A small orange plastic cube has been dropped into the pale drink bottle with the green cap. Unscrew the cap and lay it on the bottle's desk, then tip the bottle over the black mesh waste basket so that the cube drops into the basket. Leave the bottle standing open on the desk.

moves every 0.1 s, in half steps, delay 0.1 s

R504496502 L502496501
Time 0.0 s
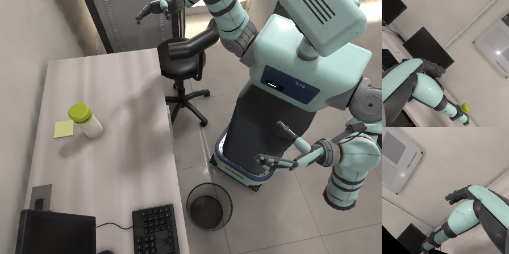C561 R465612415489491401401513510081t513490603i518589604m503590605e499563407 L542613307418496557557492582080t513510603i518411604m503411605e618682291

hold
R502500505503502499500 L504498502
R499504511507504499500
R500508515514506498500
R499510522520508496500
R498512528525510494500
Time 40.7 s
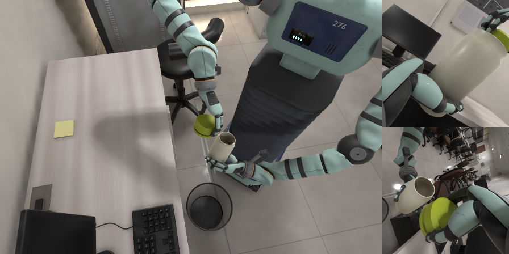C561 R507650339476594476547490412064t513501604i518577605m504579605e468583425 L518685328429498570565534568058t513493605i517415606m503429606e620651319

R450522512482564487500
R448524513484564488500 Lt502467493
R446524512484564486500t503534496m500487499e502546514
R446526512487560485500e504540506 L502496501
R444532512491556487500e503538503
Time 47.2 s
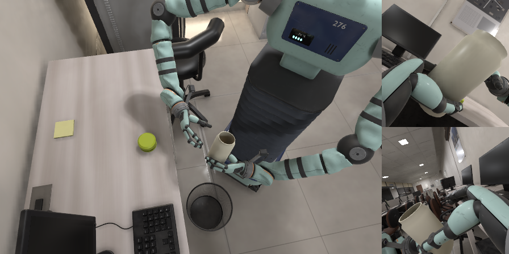C561 R508667338585526453463466414081t513489603i518589604m503589605e472618432 L518685328429498570565534568058t513493605i518415606m503429606e620651319

R513500495
R526504488
R543510478
R555516472502502501500
R560516470
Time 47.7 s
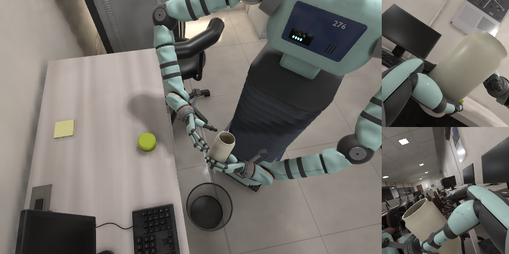C561 R514670334585526454463467413081t513489603i518589604m503589605e473621430 L518685328429498570565534568058t513493605i518415606m503429606e620651319

R556512473
R542510480
R529506485
R517500492
hold
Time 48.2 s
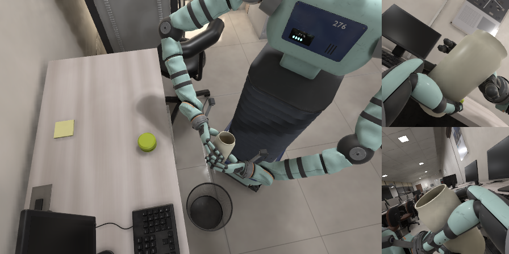C561 R525673328584526453462467413081t513489603i518589604m503589605e478630425 L518685328429498570565534568058t513493605i518415606m503429606e620651319

hold
Li498512502m501509498
Rt500507501i500497501m500498500
R502498501t500509501i500495501m500495500
Rt500509501
Rt500506500i500494500m500495500
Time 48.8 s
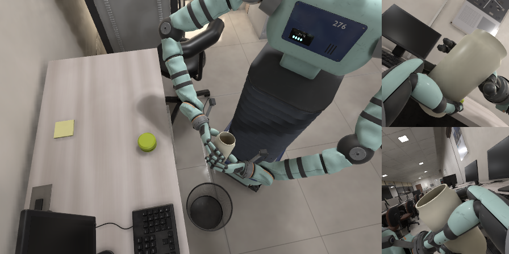C561 R526673328584526453462467414080t513495604i518587605m503587605e478631425 L518685328429498570565534568058t513493605i516414605m503429606e620651319

Rt500506500i500495500m500495500
Rt500506500i500495500m500495500
Rt500503500i500495500m500495500
Rt499500500i500495500m500495500
Ri500495500m500495500
Ri500494500m500495500
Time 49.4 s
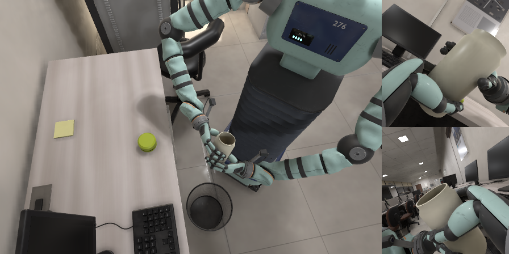C561 R526673328584526453462467414062t513502604i518576605m503577605e478631425 L518685328429498570565534568058t513493605i516414605m503429606e620651319

Rt500501500i500499500m500495500
Rm500495500
Rm500495500 Li501512503
Rt500508500i500494500m500498499
Rt501522499i500486499m500494499
Rt502533496i499479498m500490498
Rt502534494i499479497m500488498
Rt502535493i499477496m500486497
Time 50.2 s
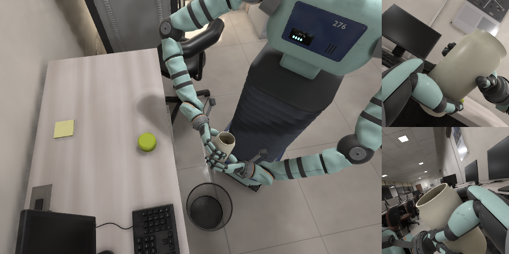C561 R526673328584526453462467414054t513506604i517572605m503572605e478631425 L518685328429498570565534568058t513492605i517415605m504428606e620651319

Ri500476497
Rt502533494
hold
Lt501476497i500509502m500507499
Lt500492500i500503501m500503500
Lt500501500i500499500m500499500
Lt500501500
L502496501500502500500t500501500m500498500
Lt500501500m500498500
Lt500506500i500499500m500492500
L504498502t500515499m500486500
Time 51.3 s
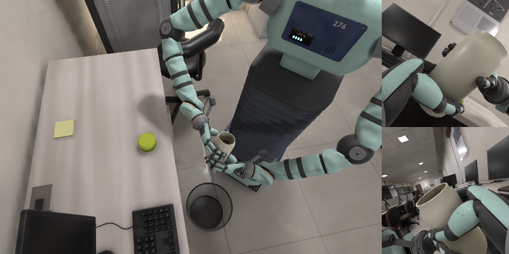C561 R526673328584526453462467414054t513506604i518572605m503572605e478631425 L518685328429498571566534567064t513496605i517413605m503426606e620650319

Lt500517497i500498499m500486499
Lt500510498m500491499
Lt500502499
hold
L503496499
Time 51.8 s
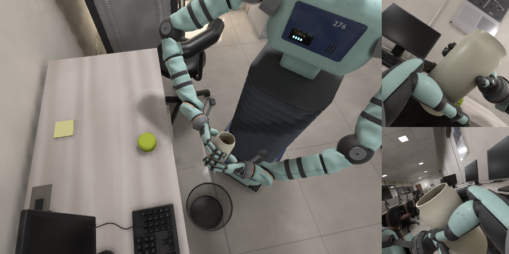C561 R526673328584526453462467414053t513506604i518572605m503572605e478631425 L518685328429498571566534567080t513512603i518411604m503411605e620651319

L510496493
L517496486
R504498500500502500500 L531498475
R503498497501506498500 L547498464500498500500
R506500492502514496500 L564498457502496496500
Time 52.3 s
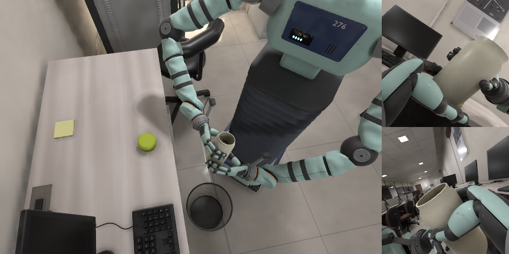C561 R526674328584526453462467414053t513506604i518572605m503572605e478631425 L521685325429498570566534567080t513510603i518411604m503410605e623650317

R509504484501522494500 L577496456503492495500
R513508477502532490500e547570526 L590496467502488492500
R513512473504540486500 L597496476501484487500
R514514469504544486500 L601494482503482484500
R514516469504546486500 L605494487505480485500
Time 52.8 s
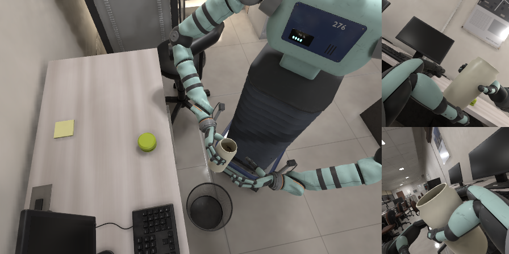C561 R527676322573521434440473425053t513506604i518572605m503572605e489646431 L543685314422504563561528574080t513510603i518411604m503410605e647648310

R512526468503548484500 L606496489505480485500
R511538466503548484500 L604496489503480484500
R513548462505548485500e623538462 L603496488504478482500
R514556460507548485500e588518444 L600496489504478482500
R514556460507546485500 L595496489503480484500
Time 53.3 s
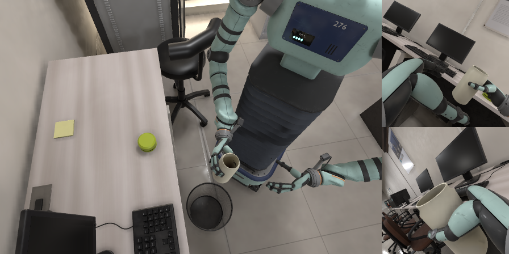C561 R530683312545515412413485453053t512506604i518572605m503572605e527668431 L569685310414515548550517585080t513510603i518411604m503410605e678640315

R515554463504542486500 L590498491502480486500
R514544469503536488500 L576496493503484488500
R514532475504528491500e538490441 L557496496502488490500
R506516487 L531498499
R502502496503504499500 L508498502500498500500
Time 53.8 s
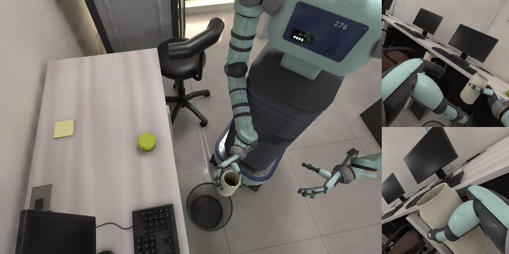C561 R532697302512515402401498488053t512506604i518572605m503572605e542667413 L593685306410527533536507593080t513510603i518411604m503410605e696630323

hold
hold
hold
hold
R498496504
hold
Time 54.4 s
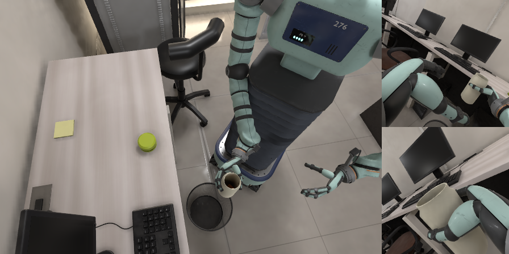C561 R532699300508517402400499492053t512506604i518572605m503572605e543667412 L595685306409528531534507594080t513510603i518411604m503410605e697629324

hold
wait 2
R499498502
R498506504e499508497 L501506503e498506495
R498522504e498524499 L501520503e498520495
R501538503e498540499 L499536502501500498500e498534495
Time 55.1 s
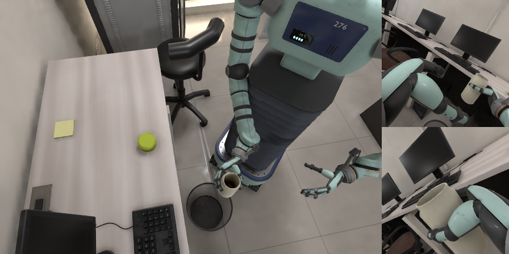C561 R532700301508517402400499492053t512506604i518572605m503572605e543668412 L595686306409528531535507594080t513510603i518411604m503410605e697630323

R501548503e497546497 L499548502e496544494
R499550502e497546497 L499548502e496544494
R499540502501500498500e498546499 L498538504e498540495
R499534502e499546502 L500534504e501538494
R499534502e499546502 L501534503e499536493
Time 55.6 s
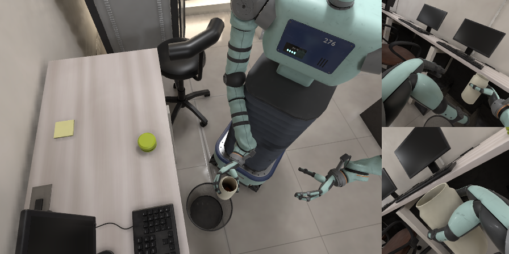C561 R532713301508517402400500492053t512506604i518572605m503572605e542680412 L595699306410529532535506594080t513510603i518411604m503410605e696641322

R501534503e499548502 L499534502e499538493
R499530502497500501500e498548504 L499532502e499538493
R497522501e500548504 L499524502e502532492
Re502536505 L499508502499500502500e503518493
R499494502 L499496502e502506496
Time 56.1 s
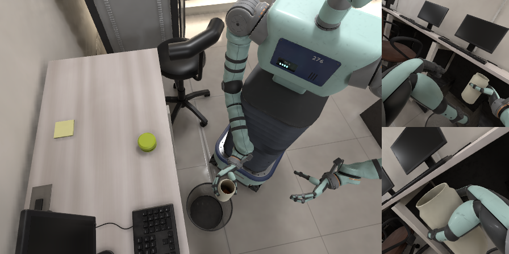C561 R532722301508517402400500492053t512506604i518572605m503572605e542693413 L595708306410529532535506594080t513510603i518411604m503410605e696651320

Le498500499
hold
hold
hold
hold
